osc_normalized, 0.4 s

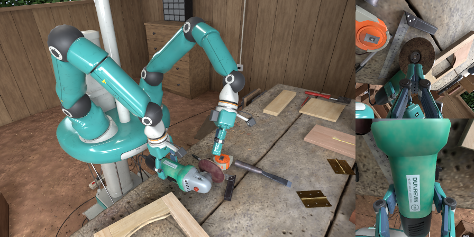R 450 -97 812, 5 16 -99, 6 -99 -16, 58. L 575 10 887, 12 -55 -83, 69 -56 47, 0. Camera 912 -498 1362, -61 61 -50, 73 68 -6

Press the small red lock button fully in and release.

[0.000, 0.000, 0.000, -0.006, 0.003, -0.006, -0.73, 0.000, 0.000, 0.000, 0.000, 0.000, 0.000, 1.00]
